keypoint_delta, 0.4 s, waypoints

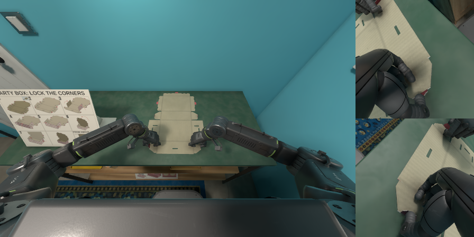R 110 603 253, 20 98 -1, -98 20 9, 13, tips 15 21 90, 14 57 92, 5 37 62, -8 34 55, -18 33 50. L -142 602 256, -27 96 -2, -96 -27 -7, 13, tips 14 -20 91, 14 -55 92, 5 -37 63, -9 -34 56, -18 -33 50. Base. Head 0 54. Camera 606, 0 81 59, 100 0 0

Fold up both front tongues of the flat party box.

R503505501499502499486502500t500501500i497513504m501499501r500500500l499500500 L489504498544515503546502503t500496497i498492503m500500500r500500500l500500501 B500500500 E500499
